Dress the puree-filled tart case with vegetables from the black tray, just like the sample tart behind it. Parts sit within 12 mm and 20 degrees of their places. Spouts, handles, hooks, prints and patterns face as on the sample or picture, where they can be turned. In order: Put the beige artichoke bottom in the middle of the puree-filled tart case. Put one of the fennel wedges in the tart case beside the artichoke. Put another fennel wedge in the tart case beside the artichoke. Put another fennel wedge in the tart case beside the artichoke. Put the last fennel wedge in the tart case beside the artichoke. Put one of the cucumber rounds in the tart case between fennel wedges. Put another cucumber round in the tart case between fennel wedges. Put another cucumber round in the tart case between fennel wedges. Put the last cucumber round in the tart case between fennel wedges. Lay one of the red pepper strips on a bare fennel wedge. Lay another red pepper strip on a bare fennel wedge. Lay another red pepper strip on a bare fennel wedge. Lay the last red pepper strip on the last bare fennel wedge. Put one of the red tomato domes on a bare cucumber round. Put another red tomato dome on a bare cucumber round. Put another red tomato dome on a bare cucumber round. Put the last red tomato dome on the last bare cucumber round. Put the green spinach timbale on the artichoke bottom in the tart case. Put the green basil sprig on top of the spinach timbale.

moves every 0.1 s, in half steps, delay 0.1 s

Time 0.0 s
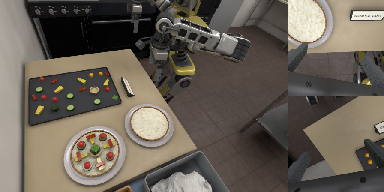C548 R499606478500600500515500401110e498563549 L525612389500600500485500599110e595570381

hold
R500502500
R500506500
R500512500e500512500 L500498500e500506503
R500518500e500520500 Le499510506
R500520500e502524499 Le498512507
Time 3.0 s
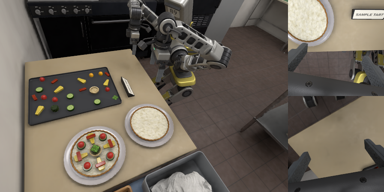C548 R501642476500600500517500401110e498598548 L527612388500600500483500599110e592587392

L502500499 B490500542
R502500499 B488499551
L502500499 B487499560
L503500500 B486499567
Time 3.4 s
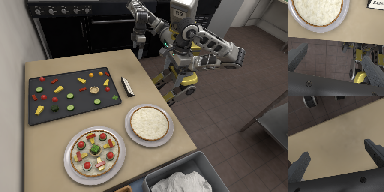C548 R509642466500600500530500405110e497598538 L548612383500600500470500595110e609587395

B484499572
B483499575
B483499577
B483499578
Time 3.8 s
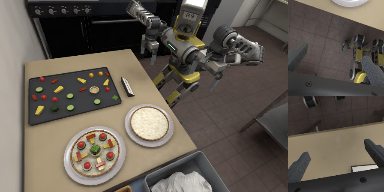C548 R526642453500600500551500414110e498598521 L582612380500600500449500586110e638587406

B483499578
B483499575
L500500500 B484499570
R500500500 B486499564
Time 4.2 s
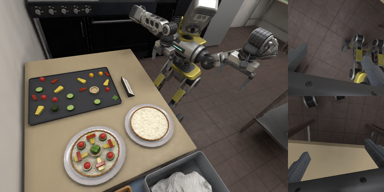C548 R546642443500600500569500428110e503598503 L618612386500600500431500572110e667587423

B488499558
B489499550
B491499540
R498500501 L497500500 B493500530
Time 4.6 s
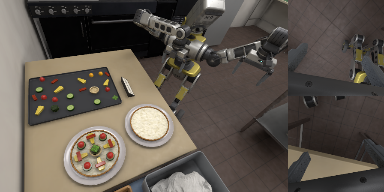C548 R561642439500600500580500440110e510598490 L642612395500600500420500560110e685588441

B496500519
B499500508
R497500500 L497500500 B505500501
B514500499
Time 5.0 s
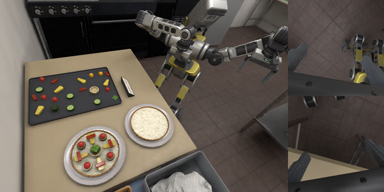C548 R566641439500600500583500444110e512598486 L648612398500600500417500556110e690587448

R499502498 B525500500
B536500501
B545500501
B553500501
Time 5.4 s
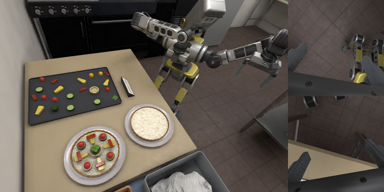C548 R559642429500600500583500444110e506598478 L641612388500600500417500556110e684587440

B559500501
B563500501
B565500500
B566500500
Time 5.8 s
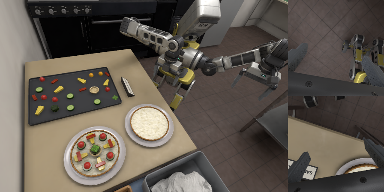C548 R544642407500600500583500444110e493598457 L627612366500600500417500555110e671587420

B566500501
B563500501
B558500501
B551500501
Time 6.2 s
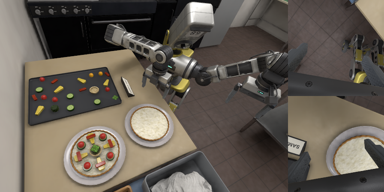C548 R529642383500600500583500445110e477598433 L611612342500600500417500555110e655587396

B544500501
B535500500
B525500500
B514500500
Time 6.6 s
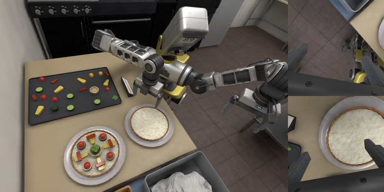C548 R519642368500600500583500445110e466598416 L601612327500600500417500555110e644587379

hold
hold
R489500506500502500460 B500500500
R476502512500504500460
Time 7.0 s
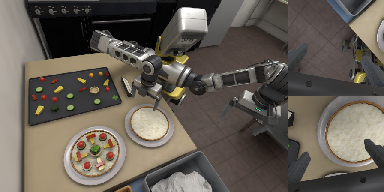C548 R518642367500600500583500445109e464598413 L600612326500600500417500555110e642587376

R455506521500508500462
R439506533500510500500
R424508542500510500500
R412510547500510500500e434514568
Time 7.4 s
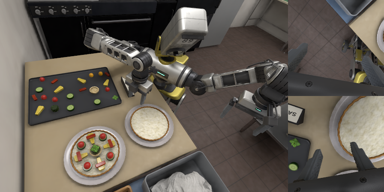C548 R507643372500600500580500440057e456599419 L600612326500600500417500555110e642587376

R407510548501510502500e436516573
R407510548501510502500e442522574
R409514547500510500500e447526577
R409516550500510500500
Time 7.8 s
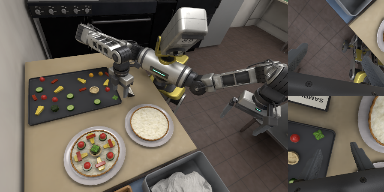C548 R487645382500600500575500434057e442603434 L600612325500600500417500555110e642587376

R409518550501510502500
R412522547501510502500
R415528544501510502500
R418534542500510500500e480536571
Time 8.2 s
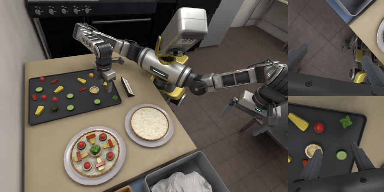C548 R467650393500600500570500428057e432611452 L600612325500600500417500555110e642587376

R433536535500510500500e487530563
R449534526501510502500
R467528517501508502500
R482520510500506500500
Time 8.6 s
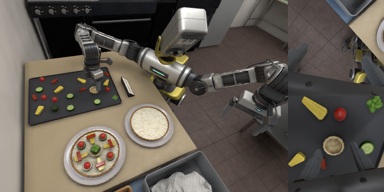C548 R454657400500600500564500423057e429618465 L600612325500600500417500555110e642587376

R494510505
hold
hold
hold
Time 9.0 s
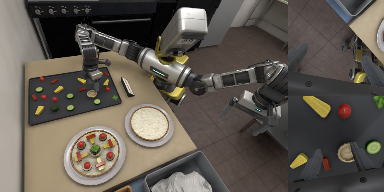C548 R452659401500600500563500422057e429620468 L600612325500600500417500555110e642587376

hold
R499498496500508500500
R498498491500516500500
R497498487500526500500
R496498483500532500500
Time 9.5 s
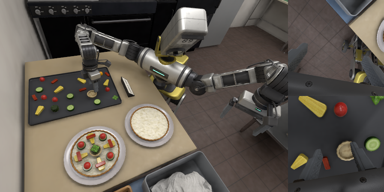C548 R452659400500600500556500417057e429620467 L600612325500600500417500555110e642587376

R497498477500534500500
R497500474500534500500
R497502477500534500500
R498504481500534500500
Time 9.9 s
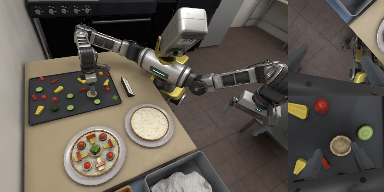C548 R451659395500600500533500406057e429619463 L600612325500600500417500555110e642587376

R498504488500528500500
R499504493500520500500e503490495
hold
hold
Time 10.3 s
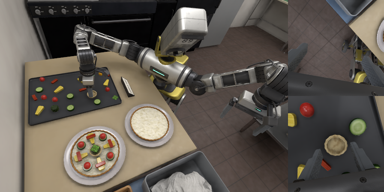C548 R451660393500600500515500401057e429617460 L600612325500600500417500555110e642587376

R500500500500500500500
hold
R500502500
R500514503
R500526503
R500528500
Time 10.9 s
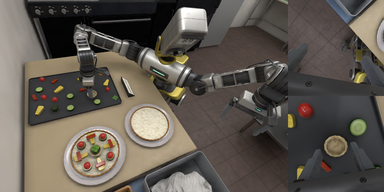C548 R451662393500600500514500401057e429617460 L600612325500600500417500555110e642587376

R500522500498498501497
R501514502
R500508500500500500500
R500504500500500500497
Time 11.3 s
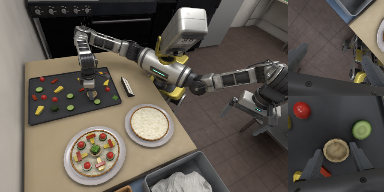C548 R451666393500600500515500401054e429619461 L600612325500600500417500555110e642587376

R500500500500500500500
R500500500500500500497
hold
R500500500500500500497
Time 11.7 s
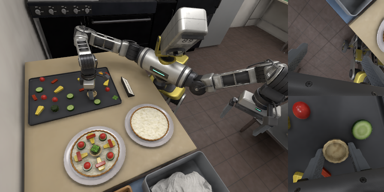C548 R451666393500600500515500401048e429620461 L600612325500600500417500555110e642587376

hold
hold
R500486500
R502470499
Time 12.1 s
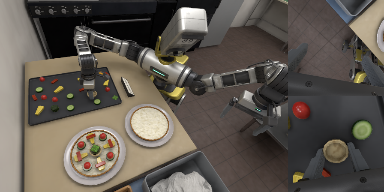C548 R451666393500600500515500401046e429620461 L600612325500600500417500555110e642587376

R516456492
R536450484
R563458469
R585472456e525460430
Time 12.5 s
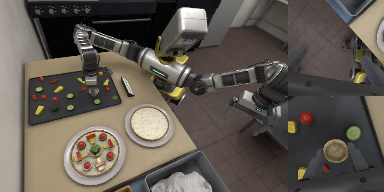C548 R456656390500600500515500401046e430616458 L600612325500600500417500555110e642587376

R597482451
R598486453
R597490451500500500500
R599494450
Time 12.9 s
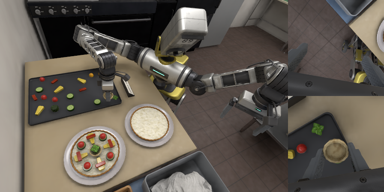C548 R477652380499600500515500401046e436608441 L600612325500600500417500555110e642587376

R600498451e557474422
R600498451e564476427
R599500450e568484428
R599504450e572490430
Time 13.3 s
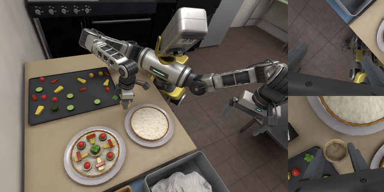C548 R499652369499600501515501401046e449603424 L600612325500600500417500555110e642587376

R597508451
R594512454
R579516461
R563520469
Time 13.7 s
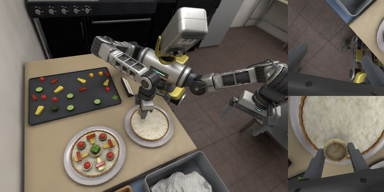C548 R519654358499600501515501401046e465602409 L600612325500600500417500555110e642587376

R542518478
R525514487
R512508493
hold
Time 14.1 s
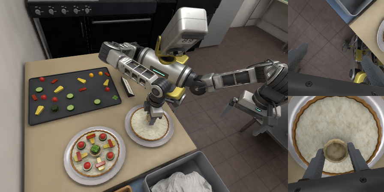C548 R528657354499600501515501401046e475604403 L600612325500600500417500555110e642587376

hold
hold
R498510501
R500520503499500498500
R500522500
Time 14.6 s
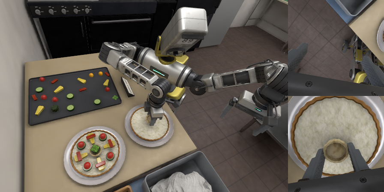C548 R528658354499600500515500401046e475604402 L600612325500600500417500555110e642587376

R500518500
R500512500
R500506500500500500510
hold
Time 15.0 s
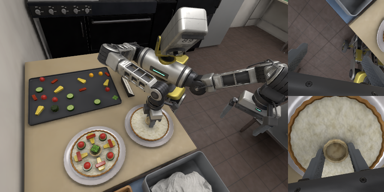C548 R528662354500600500515500401046e474606402 L600612325500600500417500555110e642587376

hold
hold
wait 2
R500488500
R497472503
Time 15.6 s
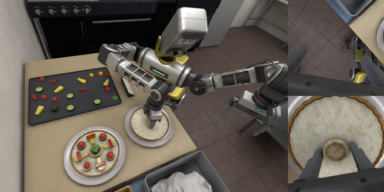C548 R528662354500600500515500401056e474606402 L600612325500600500417500555110e642587376

R486458509500504500500
R471452519500506500476
R446464535500510500500e452474542
R424480550500514500500
